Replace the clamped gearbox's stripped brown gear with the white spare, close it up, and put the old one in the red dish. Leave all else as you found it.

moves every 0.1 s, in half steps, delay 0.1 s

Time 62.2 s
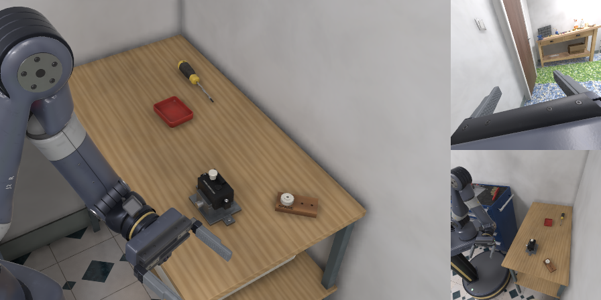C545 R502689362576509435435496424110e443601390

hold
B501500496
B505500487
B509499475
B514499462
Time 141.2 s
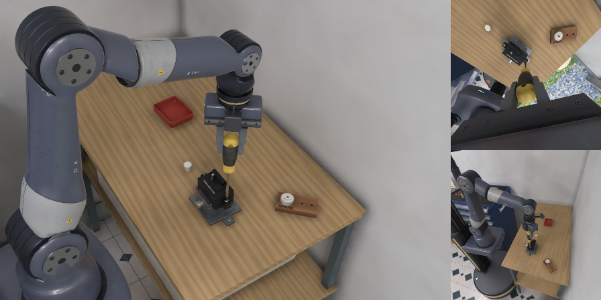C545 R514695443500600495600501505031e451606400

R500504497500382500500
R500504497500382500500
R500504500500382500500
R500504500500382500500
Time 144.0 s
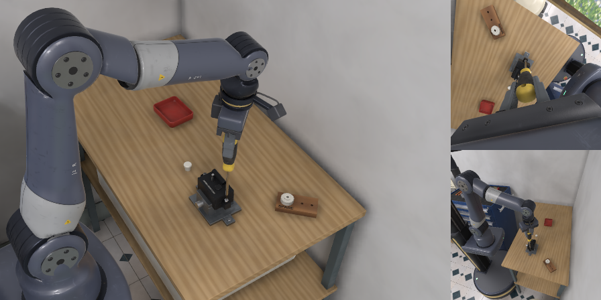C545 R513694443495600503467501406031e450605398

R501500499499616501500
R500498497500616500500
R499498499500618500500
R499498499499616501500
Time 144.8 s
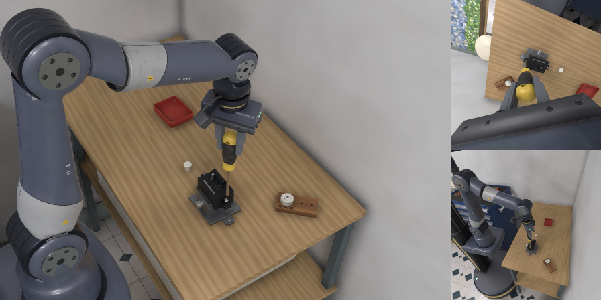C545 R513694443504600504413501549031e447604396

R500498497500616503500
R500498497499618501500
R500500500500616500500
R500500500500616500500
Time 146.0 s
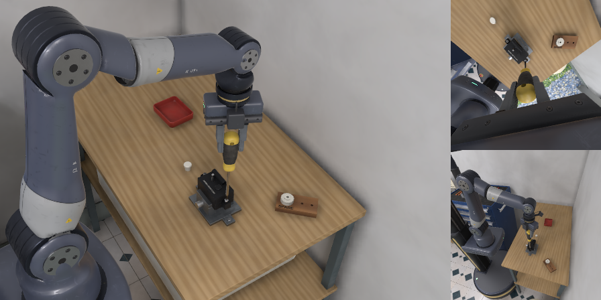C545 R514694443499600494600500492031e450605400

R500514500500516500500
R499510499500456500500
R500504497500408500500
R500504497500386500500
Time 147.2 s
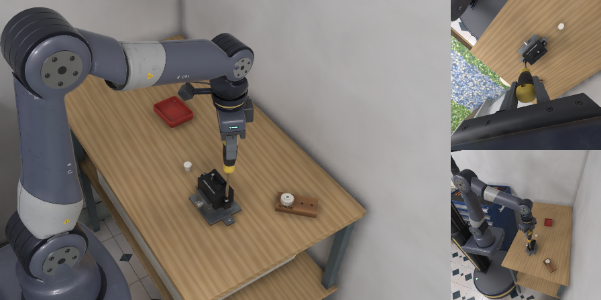C545 R513695443505600501479500598031e447605397

R500504500501380499500
R499504499501380499500
R500504497501380499500
R501504499501382499500
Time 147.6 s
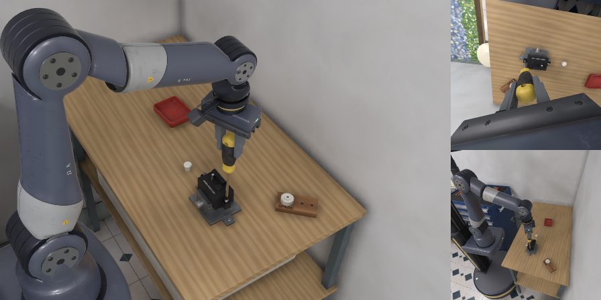C545 R513695443503600505411500546031e447604396

R500504500501382499500
R500504500501380499500
R500504500501380499500
R500504500501380499500
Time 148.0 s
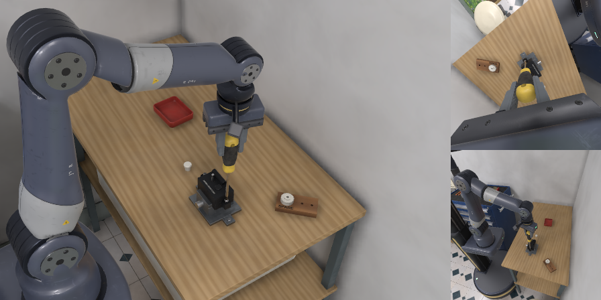C545 R513695443498600505408500462031e449605397

R500504500501380499500
R499504499501382499500
R500504497501390499500
R501504499500430500500
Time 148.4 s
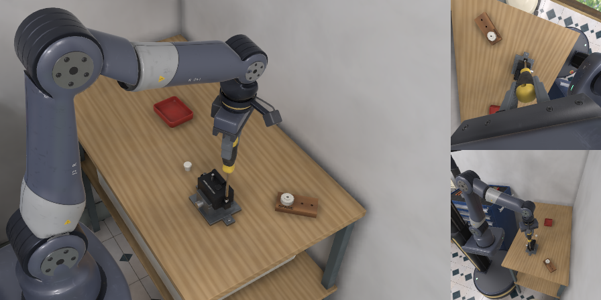C545 R513695443495600502479501402031e451605399

R500504500500474500500
hold
hold
R499496499500498500500
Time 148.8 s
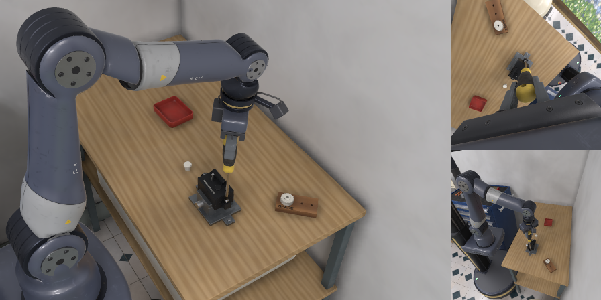C545 R513695443494600501489500401031e451606399

R499490499500506500500
R499488499500548500500
R501494499500592500500
R501498499499610501500
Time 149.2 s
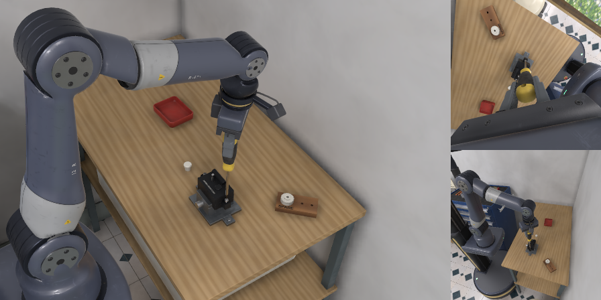C545 R513694443495600502465501406031e450605398

R500500500499614501500
R499498499500616500500
R499498499500618500500
R499498499500618500500
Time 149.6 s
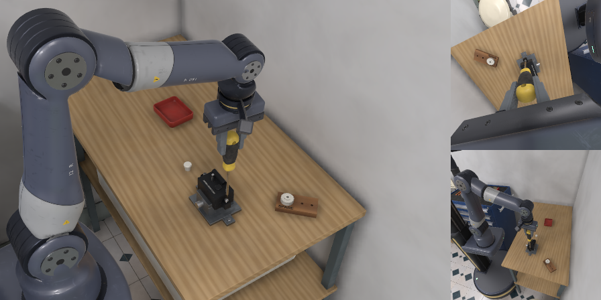C545 R513694443498600506407501464031e449605397

R500500500499618501500
R500498500499616501500
R501500499499618501500
R500500497500616500500
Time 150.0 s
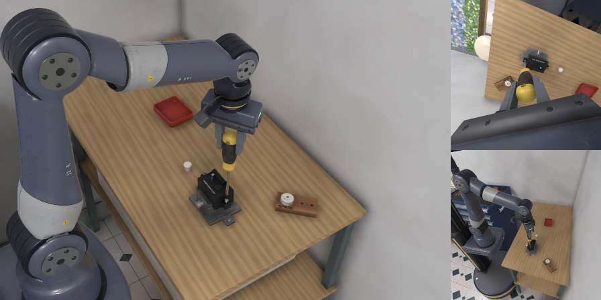C545 R513694443503600505413500549031e447604396

R499498499499616499500
R500498500499616499500
R500500500500616500500
R501500499501616501500
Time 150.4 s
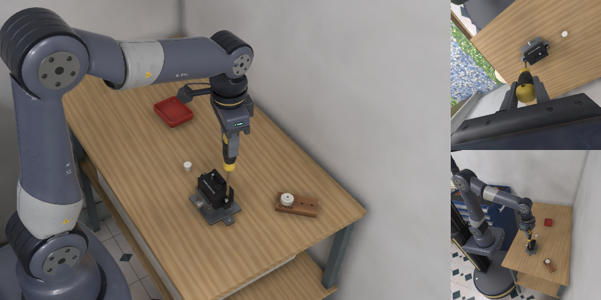C545 R513694443506600500482501598031e446604397

R500498497500616500500
R500498497499618501500
R500498500499618501500
R500500500500618500500
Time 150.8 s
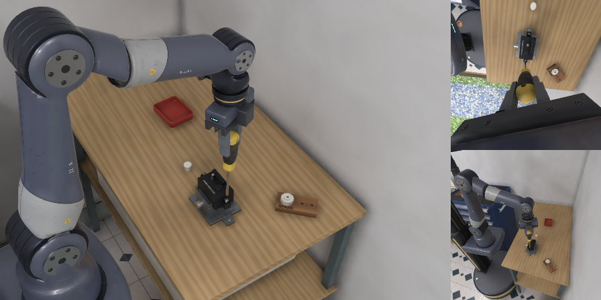C545 R514694443504600496564501577031e448605398

R500500497499616499500
R500498497500616500500
R500500500500608500500
R499508499500570500500
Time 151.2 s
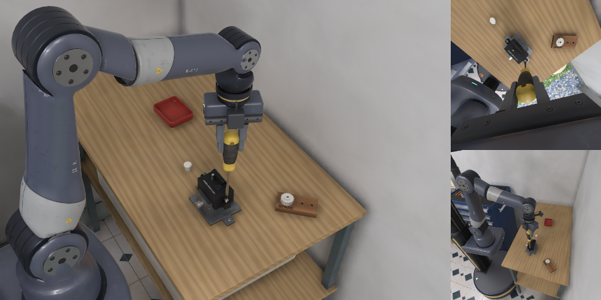C545 R514694443499600495600500493031e450605400

R499514499500518500500
R500508497500456500500
R501504499500408500500
R499504499500386500500
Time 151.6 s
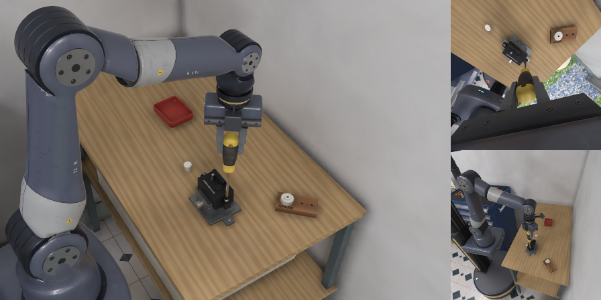C545 R514695443500600495600501505031e450606400

R499504499500380500500
R500504497500382500500
R501504499500380500500
R500504497500380500500
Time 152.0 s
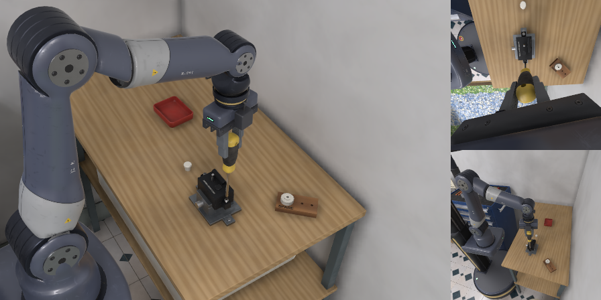C545 R513695443504600497561500579031e449605399

R500504497501380499500
R500504497501382499500
R500504500499380499500
R500504500499380499500
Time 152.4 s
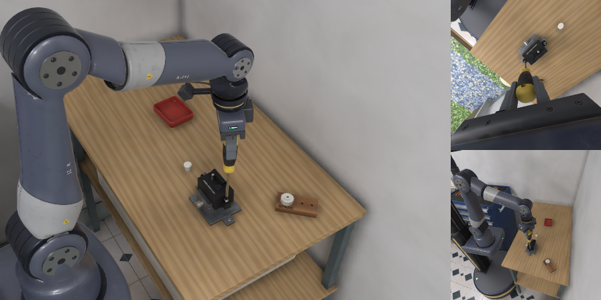C545 R513695443505600502479500598031e447604397

R501504499500380500500
R500504497501382499500
R499504499501382499500
R500504500501380499500
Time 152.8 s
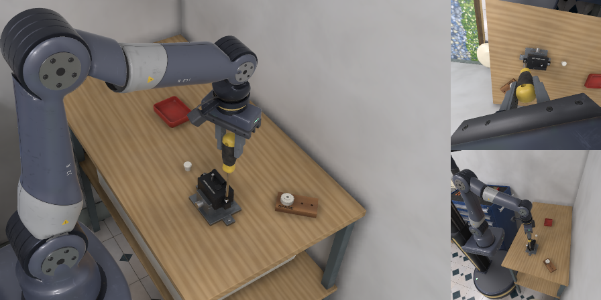C545 R513695443503600505412500547031e447604396

R500504500500378500500
R500504500501382499500
R499504499501382499500
R501504499501382499500
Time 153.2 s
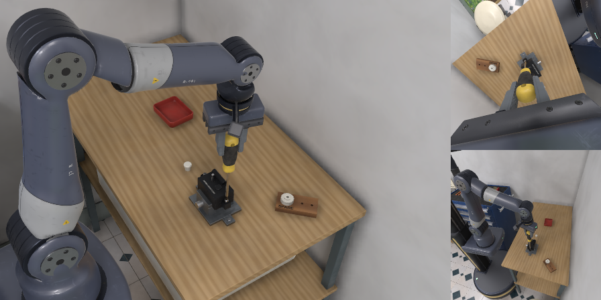C545 R513695443498600505408500462031e449605397

R501504499500380500500
R500504500501380499500
R499504499501388499500
R499504499500430500500
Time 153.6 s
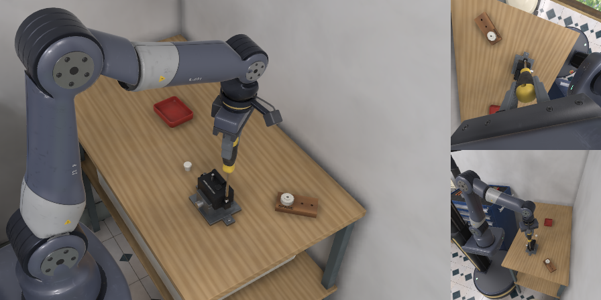C545 R513695443495600502470500405031e451605399

R500504497500474500500
hold
hold
R500496500
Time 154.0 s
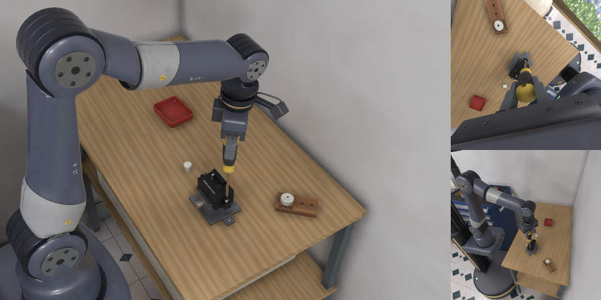C545 R513695443494600501490501401031e451606399

R500490500500506500500
R499488499500546500500
R499494499500592500500
R499498499499614501500
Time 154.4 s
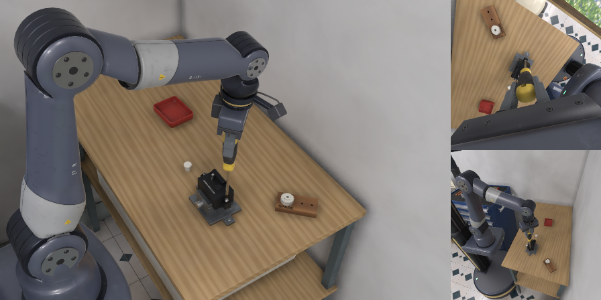C545 R513694443495600503456501410031e450605398

R500500500499616501500
R501498499500618500500
R500498497500616500500
R499498499499616501500
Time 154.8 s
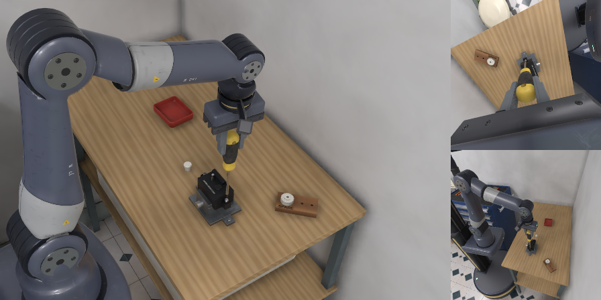C545 R513694443499600506406501465031e448605397

R500500500499618501500
R500500500499616499500
R499498499500616500500
R500498500500616500500
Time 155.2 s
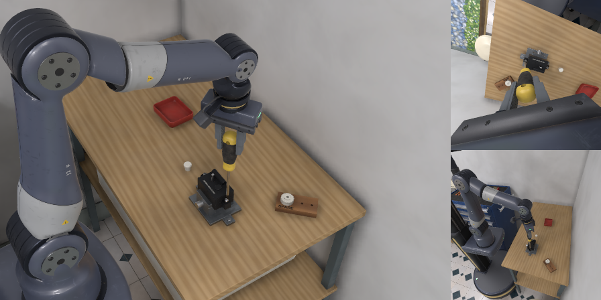C545 R513694443504600505413501549031e447604396

R501500499499616501500
R501500499499618501500
R499498499500616500500
R499498499500616500500
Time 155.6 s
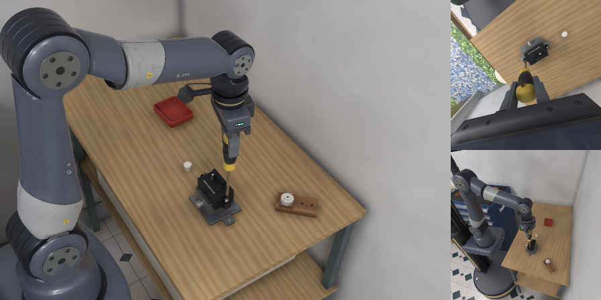C545 R514694443506600500482501598031e446604397

R500498500500616500500
R501500499500618500500
R501500499500618500500
R500500497499618501500
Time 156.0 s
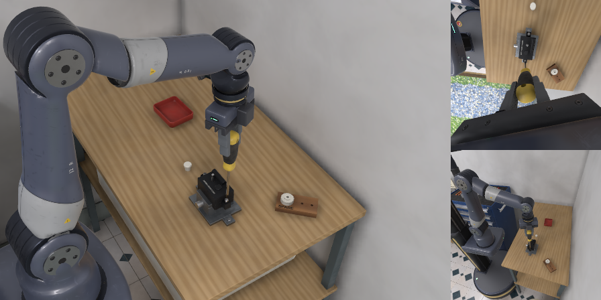C545 R514694443504600496563500578031e447605398

R500498497499618501500
R499498499499616499500
R499500499499608499500
R499508499500570500500
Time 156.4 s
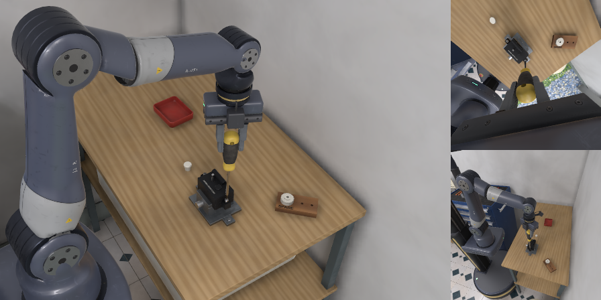C545 R513694443500600494600500502031e450605399

R501514499500516500500
R501510499500456500500
R500504497500408500500
R499504499501386499500
